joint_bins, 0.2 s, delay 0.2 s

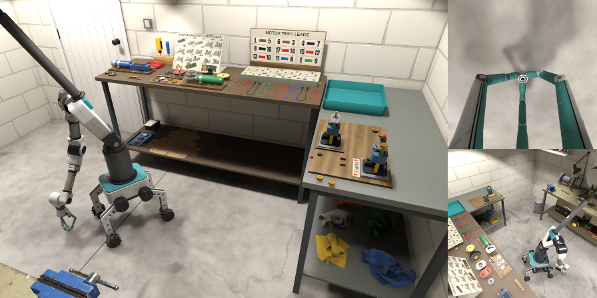R joints 30 11 -51 50 15 -46 46, 431 -153 18, 0 0 -100, 100 -9 0, 15, tips 0 -13 198, 12 7 199, -13 8 199. Torso joints 76. Base. Camera 318 1747 1658, -47 -70 -54, -82 57 -2

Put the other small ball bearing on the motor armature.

123 133 130 145 126 118 130 0 128 128 128 128 128 128 128 128 128 128 128 128 128
